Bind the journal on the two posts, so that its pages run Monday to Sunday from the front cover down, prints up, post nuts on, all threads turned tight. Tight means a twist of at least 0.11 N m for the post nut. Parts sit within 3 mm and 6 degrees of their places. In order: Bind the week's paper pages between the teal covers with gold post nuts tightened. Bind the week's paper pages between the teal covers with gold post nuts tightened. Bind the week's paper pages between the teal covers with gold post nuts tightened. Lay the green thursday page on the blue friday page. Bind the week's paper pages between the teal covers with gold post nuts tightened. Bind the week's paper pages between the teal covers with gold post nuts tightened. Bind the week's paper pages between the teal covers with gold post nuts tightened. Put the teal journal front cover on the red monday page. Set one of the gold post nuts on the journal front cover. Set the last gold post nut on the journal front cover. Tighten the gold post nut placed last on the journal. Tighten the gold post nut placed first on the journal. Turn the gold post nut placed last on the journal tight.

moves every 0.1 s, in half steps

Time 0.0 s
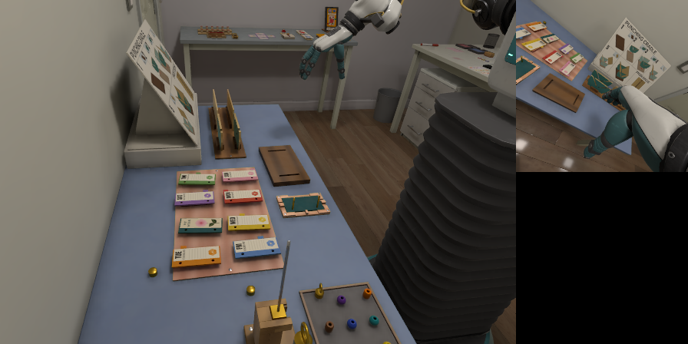C535 R553574490500600500401500485096t515488623i521606624m504606625r487607622l472604602e627500553

R501498496
R501492496
R501476496e504484501
R500458498e504464501
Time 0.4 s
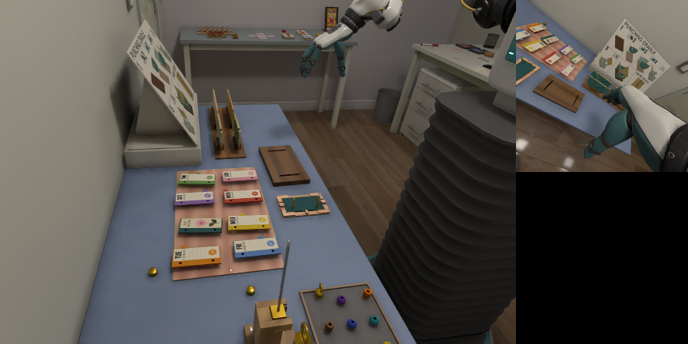C535 R553571490500600500401500485096t515488623i521606624m504606625r487607622l472604602e628499553

R500446498e506450499
R503450496e504450499
R501458496e500452498
R498464498e500458498
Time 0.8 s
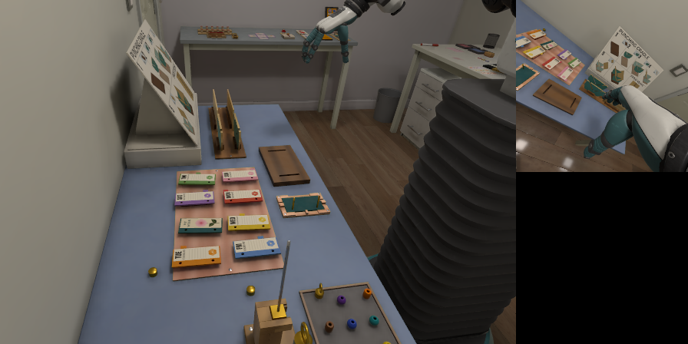C535 R553561490500600500401500485096t515488623i521606624m504606625r487607622l472604602e628486552

R498466498e500462500
R498474498e496464499
R500490498e498482500
hold
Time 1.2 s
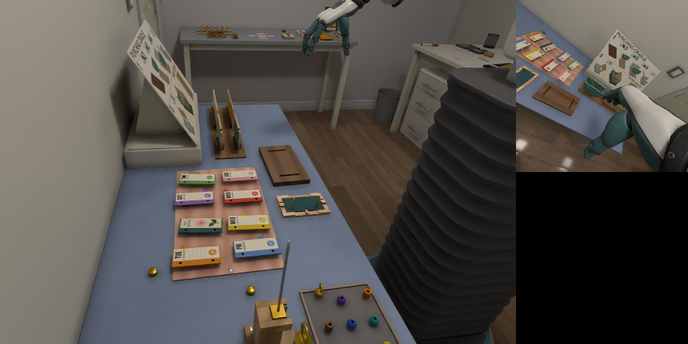C535 R553557490500600500401500485096t515488623i521606624m504606625r487607622l472604602e627478551

R501502496
hold
hold
B501500502
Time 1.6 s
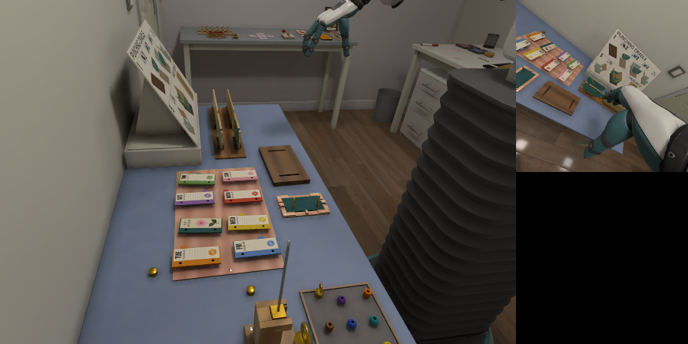C535 R553557490500600500401500485096t515488623i521606624m504606625r487607622l472604602e627478551

B503501508
B506503517
B510505528
B514507539
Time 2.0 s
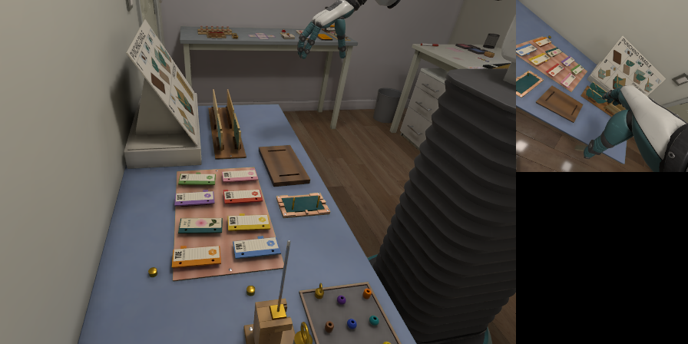C535 R548557481500600500402500479096t515488623i521606624m504606625r487607622l472604602e619478548

B518509548
B521511557
B523512563
B525514570
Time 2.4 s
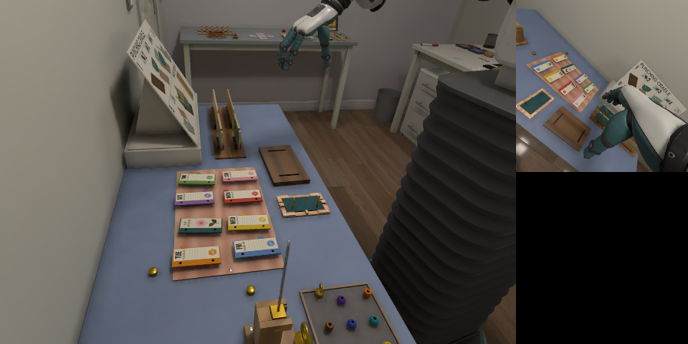C535 R532557453500600500408500462096t515488623i521606624m504606625r487607622l472604602e593478532

B526515575
B527516578
B528516580
B529516581
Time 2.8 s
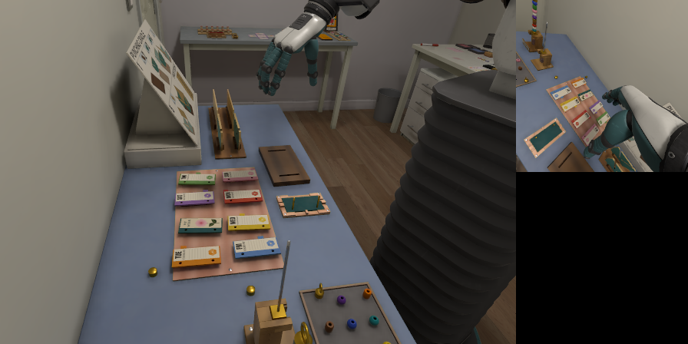C535 R521557412500600500419500441096t515488623i521606624m504606625r487607622l472604602e562478504

B529515581
B527515577
B525514573
B524513569
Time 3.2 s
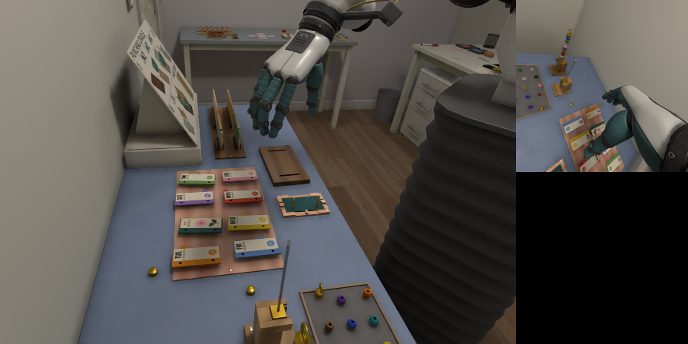C535 R520558371500600500435500424096t515488623i521606624m504606625r487607622l472604602e538478469

B522512563
B520511554
B517509545
B513506535
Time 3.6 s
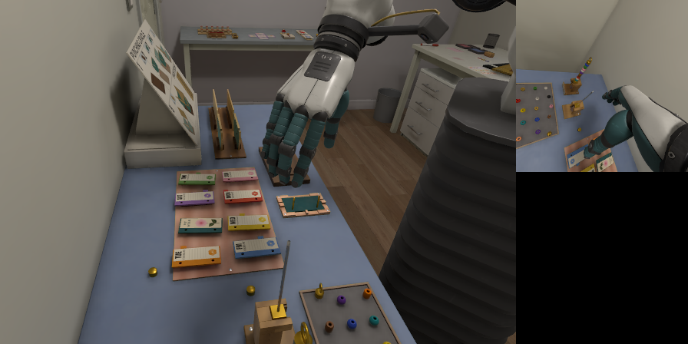C535 R524558343500600500447500415096t515488623i521606624m504606625r487607622l472604602e527478441

B509504526
B505502516
hold
hold
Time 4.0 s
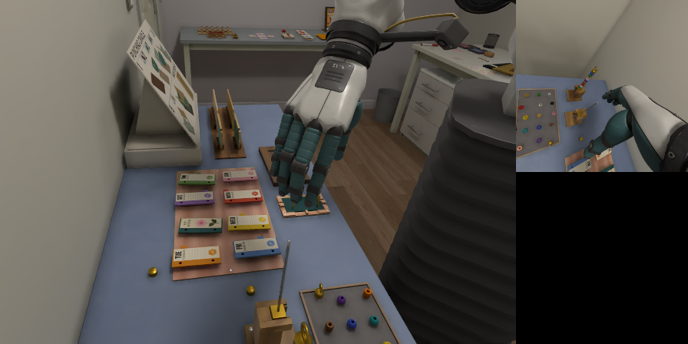C535 R526557336500600500450500413096t515488623i521606624m504606625r487607622l472604602e524479432

B500500500
Rm500497500
Ri498500500m500480498r500487501l500497502
Ri496500500m500453483r500460494l502476507
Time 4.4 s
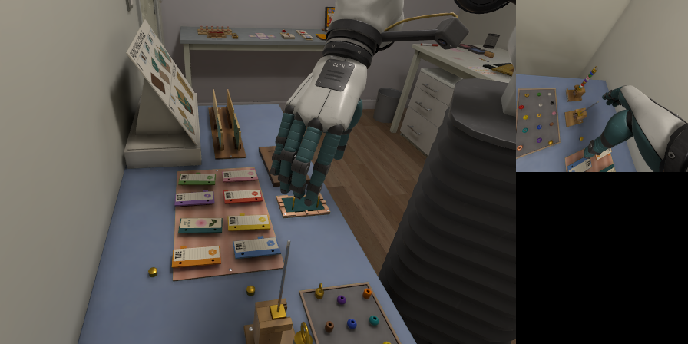C535 R526557336500600500450500413095t515488623i520606624m504591624r487597623l472602604e524478432

Ri495500500m502446459r502440468l506444494
Rm503463455r503452451l507441464
Ri498500500m502487470r502479455l504465454
Rr501496477l501494469
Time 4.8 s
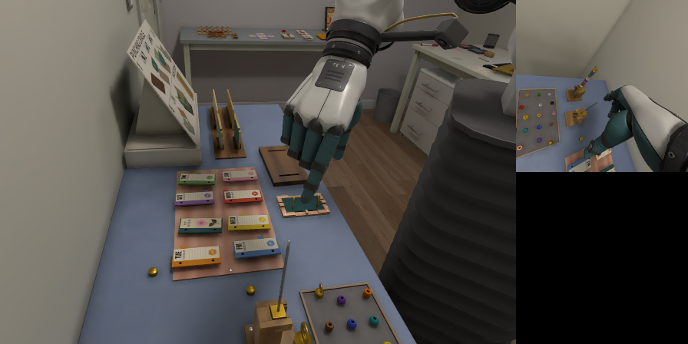C535 R526557336500600500450500413071t515488623i515605624m506544577r490540571l479537568e524478432

Rm500500496l500501487
Rr500500498
R502498498l501500498
R500502500500504500500l500500499
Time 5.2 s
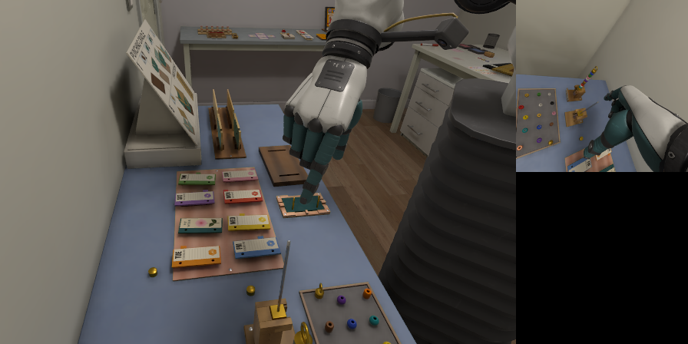C535 R526557336500600500450500413072t515488623i515606624m506544574r490540567l479539560e524478432

R498508502498508498500r500500499
R493514505497512495500
R490520508495518493500
R485526513493524493500
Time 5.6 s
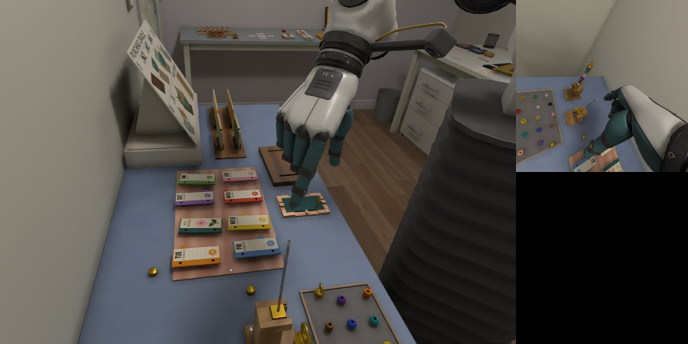C535 R524561338504600497441500419072t515488623i515606624m506544574r490540566l478539560e523483434

R484532517494528491500
R482538521494534489500
R480546527492538488500
R479552535492542488500
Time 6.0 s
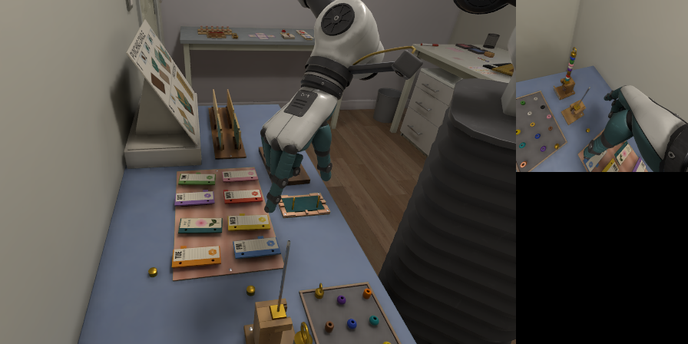C535 R520571343511599489422502437072t515488623i515606624m506544574r490540566l478539560e523496440

R477558542492548488500
R478562549492552488500
R483566558492554490500
R485568566492558490500
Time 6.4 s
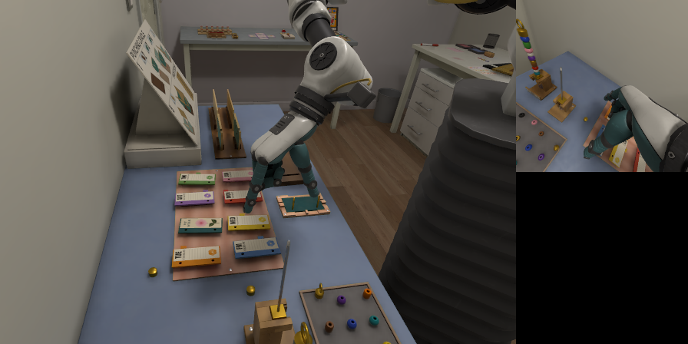C535 R515583353513597480406506466072t515488623i515606624m506544574r490540566l478539560e528512449

R487570575494560491500
R492572584493562493500
R498568591495562495500
R507566599496564497500
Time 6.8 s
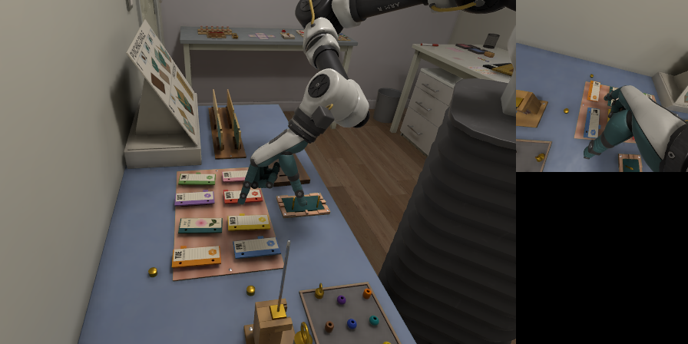C535 R513600373506595469402511516072t515488623i515606624m506544574r490540566l478539560e540529460

R512562602498562500500
R518558603500560500500
R525550601502558502500
R529544600503554505500
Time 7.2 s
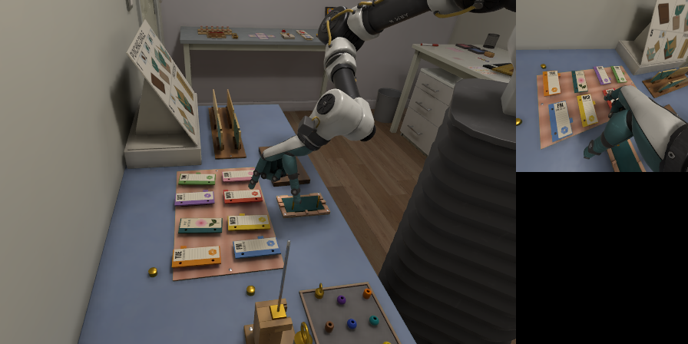C535 R517612396491595469418511557072t515488623i515606624m506544574r490540566l478539560e557539470

R532538596505550505500
R535530591505546507500
R537524583505542507500
R535516570505536507500
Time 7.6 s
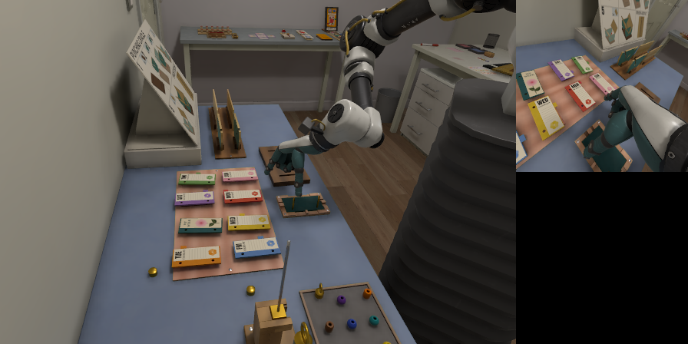C535 R523618415477595477441505580072t515488623i515606624m506544574r490540566l478539560e573544476

R531512559505530507500
R528508546505524505500
R521504537506518503500
R514502523504512503500
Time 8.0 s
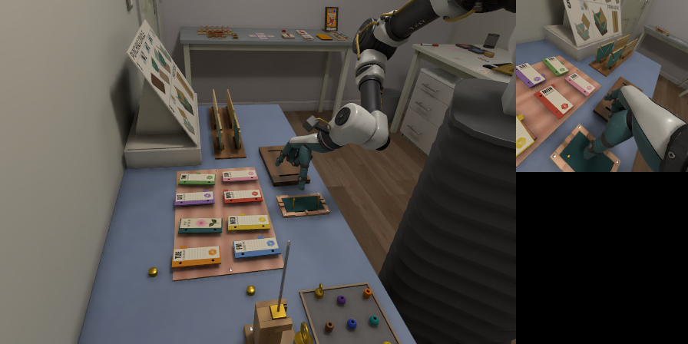C535 R528620426470594484454501589072t515488623i515606624m506544574r490540566l478539560e582545478

R508500510502506502500
hold
hold
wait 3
R501496494
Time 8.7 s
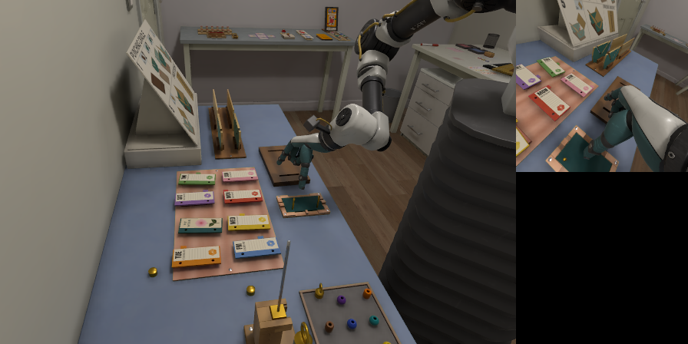C535 R529620427469594485456500590072t515488623i515606624m506544574r490540566l478539560e584546478

hold
R501496494
hold
hold
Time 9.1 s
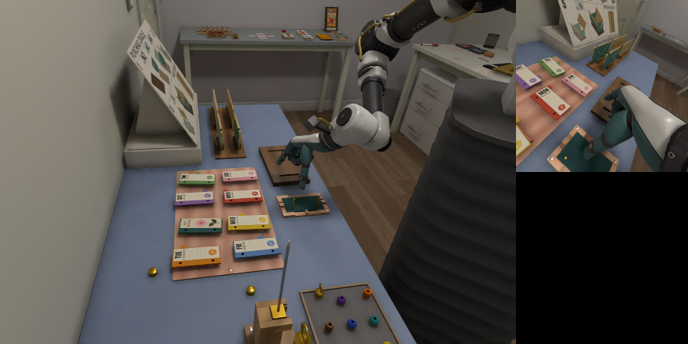C535 R529620426469594485456500590072t515488623i515606624m506544574r490540566l478539560e584546478

hold
R500500498
Re511500496
Re522498490
R503496496e527496487
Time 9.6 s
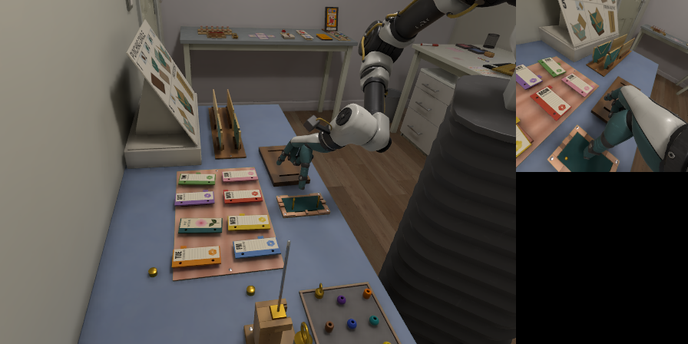C535 R529620426469594485456500590072t515488623i515606624m506544574r490540566l478539560e587546477

R502498498e525494487
Re516494489
R500498498
hold
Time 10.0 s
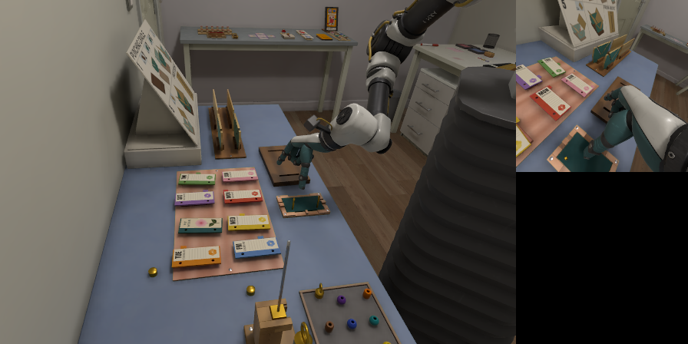C535 R529620426469594485456500590072t515488623i515606624m506544574r490540566l478539560e591546475

hold
hold
hold
R488498500500502500500t500504501i500496501
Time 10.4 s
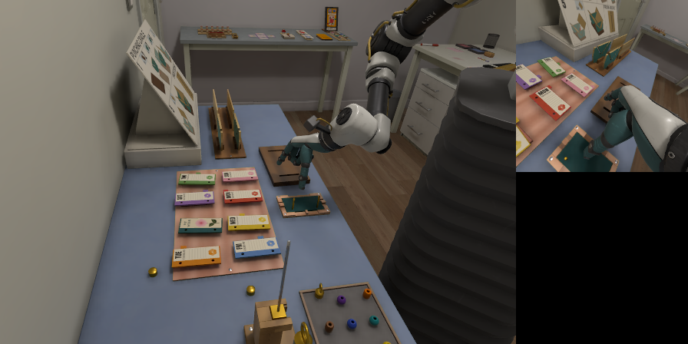C535 R529620426469594485456500590071t515488623i515605624m506544574r490540566l478539560e591546475

R471500504500506498500t500512502i500489502
R453502511500510498500t500512501i500486501
R442504515503512496500t500511499i500487495
R429504517503516494500t500509493i500489489
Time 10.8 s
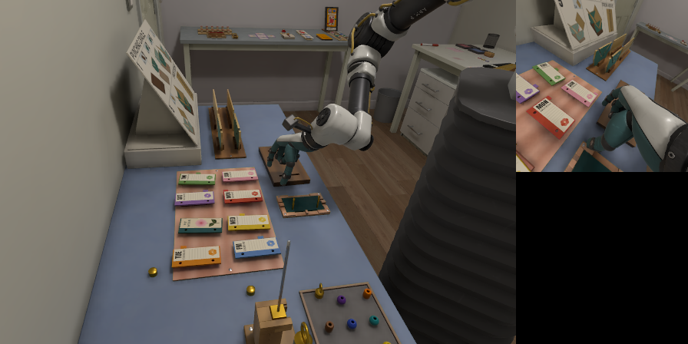C535 R518622429470595488463500593047t515503624i515587622m506544574r490540566l478539560e578542475

R418504521503522494500t500510489i500495492
R415506520503522494500t500504494i500498494
R418506521503520494500t500503494
R431508517501516494500t500503499i500497499l501500499
